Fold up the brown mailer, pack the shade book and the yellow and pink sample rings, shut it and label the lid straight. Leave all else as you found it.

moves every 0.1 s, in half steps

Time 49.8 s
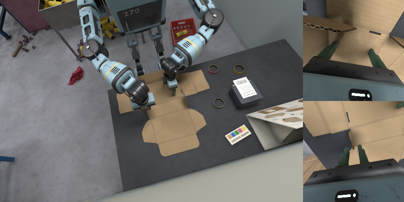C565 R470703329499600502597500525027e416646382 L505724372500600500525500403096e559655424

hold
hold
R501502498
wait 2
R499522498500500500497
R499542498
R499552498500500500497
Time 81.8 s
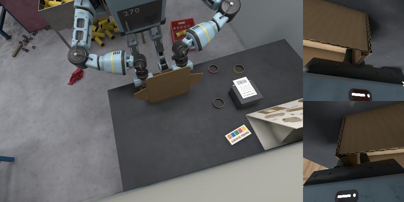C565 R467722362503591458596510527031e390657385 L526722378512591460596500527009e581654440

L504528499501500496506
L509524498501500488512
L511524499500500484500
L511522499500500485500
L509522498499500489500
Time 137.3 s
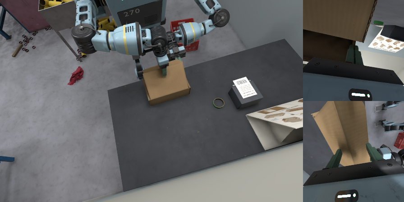C565 R494686380501600497473503596075e417623381 L521696387527509404596499527002e580681460

L491494564504502501508
R498500499 L514500541519514505500e543468532
L538508496535524507490e573424530
L535518453539526508500e563418513
L518530432535524507500e534438490
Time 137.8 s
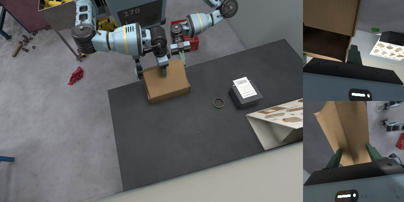C565 R494687380501600495473505596075e417623381 L526698391513530406599499513000e590670467

L506536448522514504500
R500502500498500499493 L500538475
R501506498488500497500 L498526493
R502512499479500494490 L500518500
R501514496473500493496
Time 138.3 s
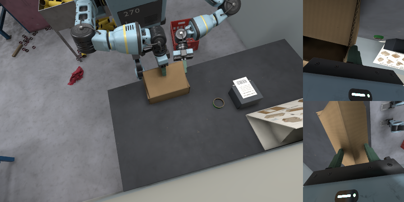C565 R494688380503599487473513595062e416622381 L526703383506537407600500507000e591668465

R501516496469500492495
R502516494466500489494
R502516494463500490490
R502514492465500491494
R504512493469500492500
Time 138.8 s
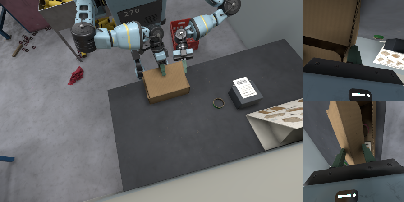C565 R494692379512589457476545586052e417621381 L526703383506537407600500507000e591668465

R502508494479500494500
R501504496488500497500
hold
R501502498498500499497
R501502498500500500496
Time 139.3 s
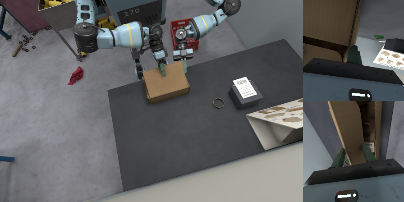C565 R494693378515584447477555581051e418622381 L526703383506537407600500507000e591668465

Re500496500
hold
hold
hold
hold
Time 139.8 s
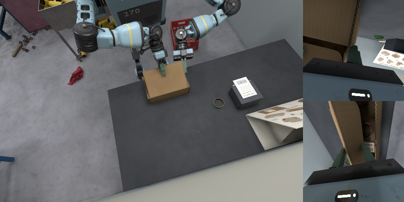C565 R494693378515584447477555581050e418621381 L526703383506537407600500507000e591668465

R501512513492502498503
R500522525485504496505
R498526524485502496500
R497528520490500497514
R496528522512500503500
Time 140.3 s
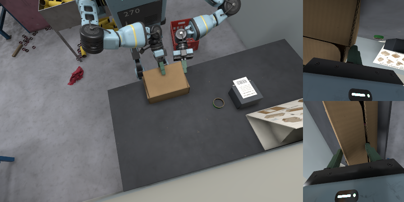C565 R493699383516578439480563575071e423625382 L526703383506537407600500507000e591668465

R494526523535500509512e486506496 L503512503
R493522525548500513500 L519486513505502495500
R494520521550500513503 L541460523506504487510
R495516519550500513500 L565460513506508470508e541436534
R498514516551500511500 L580484496510514455510e537434533
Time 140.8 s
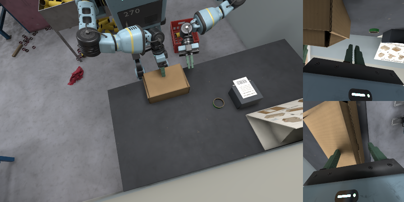C565 R492703389506597477475524594085e418628381 L536697386508540409599485502006e597660470

R499518510547500510500 L588498486510516447500e530442535
R498522506539498510500 L588500486510516447505e525452538
R499516502523500506500 L588498488508514448500e519456536
R499502502510500503500 L588500488508514448505
R496462499 L588498486508516448500
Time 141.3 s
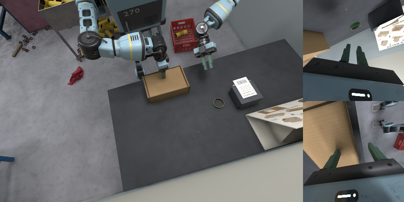C565 R492705390500600500474499597085e417633381 L560697383515542410579440485020e604647480

R492426490500500500480 L588500488509516449505
R474430464 L588496488510514447500
R452464440500500500461 L588498488510514447504
R436484421e436486493 L587500486509516449500
R432490414500500500468e435490497 L587498486508516448505
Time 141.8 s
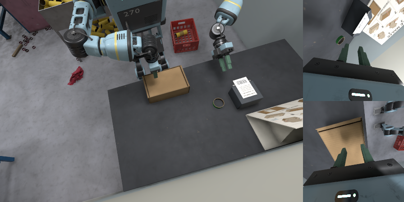C565 R481692376500600500474500597037e406626379 L584696379521540411539413470034e606641487

R432494414e438496500 L588498488508514448500
R431494416500500500470e446498502 L582496489508514453500
R434498420e454498502 L552500493506510470500
R444496429e464500503 L518498496501502488500
R463496453
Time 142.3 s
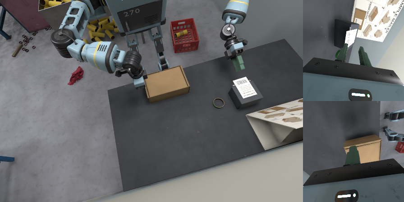C565 R464691356500600501475500597000e393625380 L598696377525537411510407464034e606639490

R480496474
L499502502
hold
hold
hold
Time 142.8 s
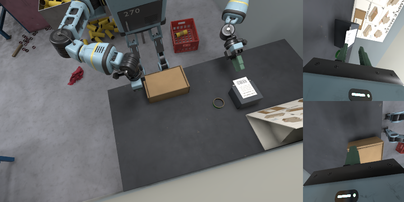C565 R463691354500600500474500597000e391625380 L597696377526537411510407464034e606639490

L501522496486500496500
L499546496473500493500
R500502500 L498554493469500492500
L501538482473500493500
L504528468479502494500
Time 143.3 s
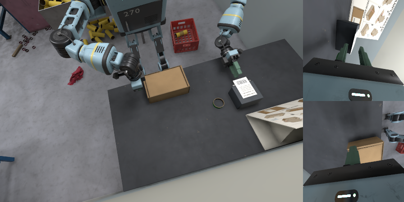C565 R463691354500600500474500597000e391625380 L598705374527516405504401485034e604649484

L509516457486500496500
L511508459494500498466
L506502477498500499500
R500500500
hold
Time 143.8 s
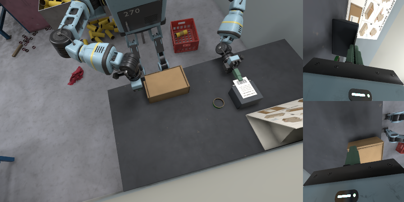C565 R463691354500600500474500597000e391625380 L599706367527510404503400491000e602654477

hold
hold
hold
hold
L497504512
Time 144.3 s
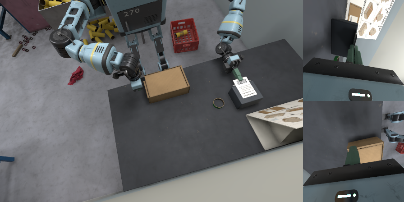C565 R463691354500600500475500597000e391625380 L599706367527509404502400491000e602654477

L494498523
L491492533
L489486541
L491470535
L489462532
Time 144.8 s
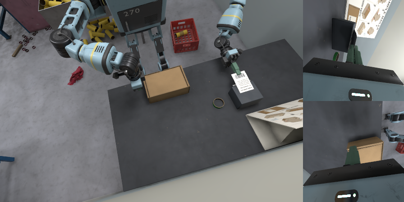C565 R463691354500600500474500597000e391625380 L597701375527511404503401490000e604650484

L477460531
L461464531
L433472528500502500500
L408482525
L398488525502502501500e495512480
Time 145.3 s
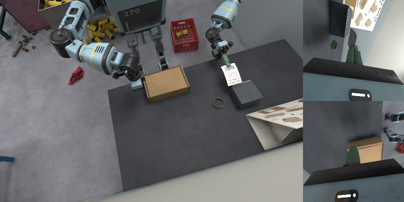C565 R463691354500600500475500597000e391625380 L580694383526512404503401489000e605647489

L397486522e494514469
L395486522
L394488524502502501500
L395488522
L396488518502502501500e475540439
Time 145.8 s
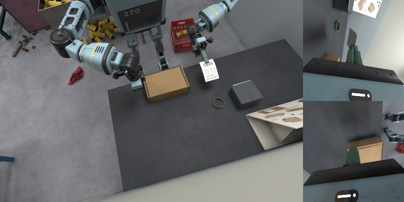C565 R463691354500600500474500597000e391625380 L552690389525513404503401487000e602655479

L396492512e464546426
L396492501e451552419
L395496489502500501500e436556413
L396500479e426556414
L395502474e416552418
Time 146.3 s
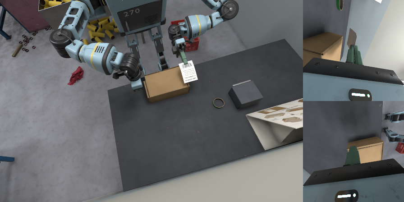C565 R463691354500600500474500597000e391625380 L524689387524515404503401486000e587668458

L395502474499500502500e411546423
L395502474501500502500e407540430
L397502475e405534437
L403502474e408526449
L415502477e418520460
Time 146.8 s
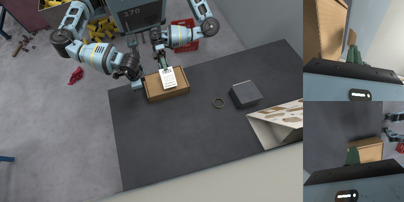C565 R463691354500600500474500597000e391625380 L497689380524515404504401485000e562679440

L444500485
L470500494502500501500
L490500497
L498500499
hold
hold
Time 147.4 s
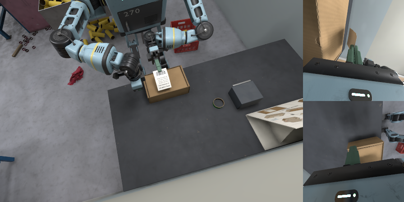C565 R463691354500600500474500597000e391625380 L491689379524516404504401484000e554680436

R538508512498500499500 L497518503
R577514522 L497536505500502500500
R596518530498500499500 L498542508502502501500
R594516527496502499500e582506501 L498536508504500501500
R592518529e585504506 L496532507506500502500
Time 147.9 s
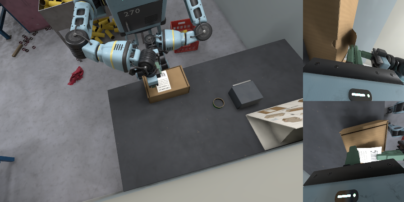C565 R483694360500600498475502597000e407628379 L490698380524518404504402483000e554684439

R585520525 L496530507508500502500
R559540518498500499500 L498520506
R531554508
R510548503
R502530501 L500498500500500500514
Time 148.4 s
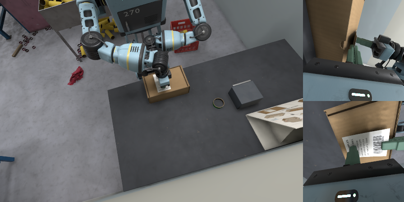C565 R494705363500600497475503597000e420634381 L490701381523521405505402480000e553685440

R500514500 L500494500
L501492502
L496494522
L491496543e493528525
L489496555502502501500e494540540
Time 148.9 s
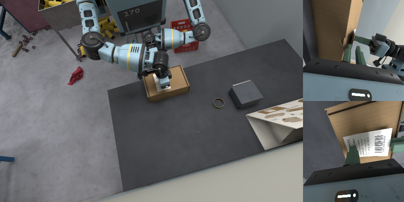C565 R494705363501600497475503597000e421634381 L489700387523521405505402480014e553687442

R498504501498500499510 L505494551e504538547
R494484513500500500508 L538490545504500501500e533534565
R492462529500500500520 L569486543506498502500e555528587
R489464551 L586480543508498502500e567516597
R483486566500500500515 L582480542506498502500e568498578
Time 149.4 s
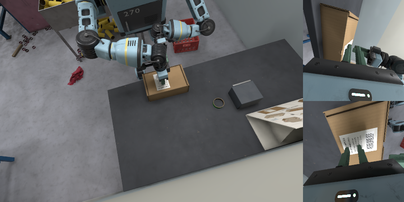C565 R492700371501600496475504597028e417631381 L503696399523527407507404474014e563695462

R486518552 L549490525504500501500
R493534525 L517496507
R495538509e504514501
R497528503
R499512502
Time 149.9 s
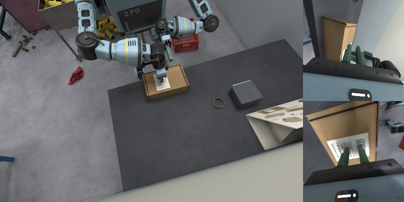C565 R491706377501600496475504597027e415633380 L507695402523528407507404473014e569694467

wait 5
L502500499
hold
L501500498
hold
hold
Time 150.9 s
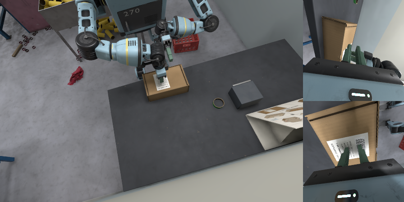C565 R491706377501600496475504597027e415633380 L507695401523528407507404473014e569694467

R498468499 L540496484504500501511
R490428497500500500519 L580490465508500502523
R467420491 L598484460508500502500
R434444491500500500537e433462495 L595488463508500502513e577432522
R410462488e412470497 L591486462508500502500e572428523
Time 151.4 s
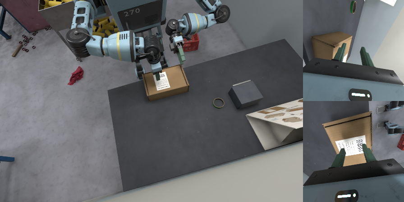C565 R483692375501600496475504597059e406625379 L526692394523533408508406468048e584682471

R400470488500500500530e402478503 L589484462508500502520
R397472489e398482510 L577484467508500502500
R397472489502500501529e400486517 L562486475508500502527
R395472489e403488524 L551486478508500502500
R404476489e410490528 L546486481506500502528
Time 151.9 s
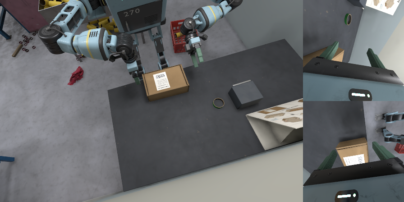C565 R456684372501600497476504597110e379620383 L545689385522540411510408461089e596666477

R440486492 L542484482506500502500
L540486484506500502500
R500500500 L530492489
L514498495
hold
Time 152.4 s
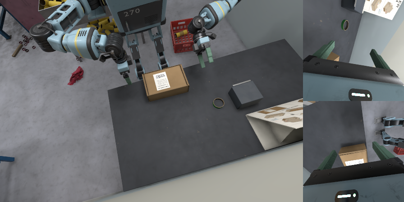C565 R448682372501600497476503597110e372619385 L553686382522544413511410458110e600660480

L501500498
hold
hold
hold
hold
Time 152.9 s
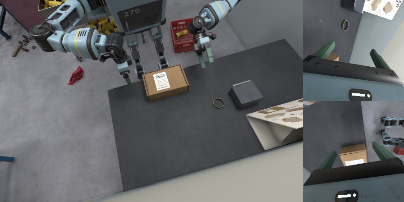C565 R448682372501600497476503597110e372619385 L554686382522543413511410458110e600660480

hold
hold
hold
hold
hold
